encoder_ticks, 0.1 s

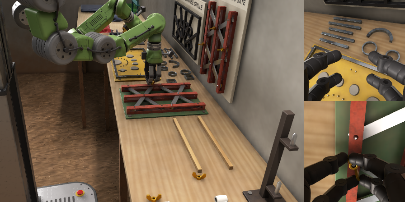R joints -33 10 54 39 133 130 -104, 500 78 905, -1 0 -100, 1 -100 0, 0, tips 18 -15 145, 18 0 143, -18 12 146, -18 0 145. L joints 10 -29 57 98 131 96 -122, 531 362 1040, 62 45 -64, 32 -89 -31, 36, tips 18 26 147, 18 -26 147, -18 -26 147, -18 26 146. Torso joints 744. Base. Camera 131 -1098 1447, 27 84 -46, 96 -28 5
1671,2163,2661,2494,3565,3527,862,0,18,-15,145,18,0,143,-18,12,146,-18,0,145,2160,1721,2698,3162,3540,3137,661,36,18,26,147,18,-26,147,-18,-26,147,-18,26,146,744,0,0,2048

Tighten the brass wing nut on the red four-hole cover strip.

1670,2177,2615,2544,3543,3552,1158,0,18,7,134,18,-25,124,-18,-23,124,-18,30,122,2159,1722,2698,3160,3539,3137,662,36,18,26,147,18,-26,147,-18,-26,147,-18,26,147,744,0,0,2048
